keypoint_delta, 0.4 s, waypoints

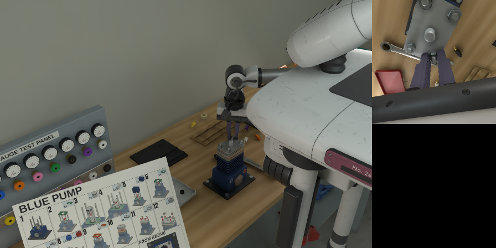R 138 748 1077, -1 100 0, -98 -1 19, 13. Base. Camera 1751, -2 54 84, 100 3 0

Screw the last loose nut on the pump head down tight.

R501500500515500497486500504 B500500500
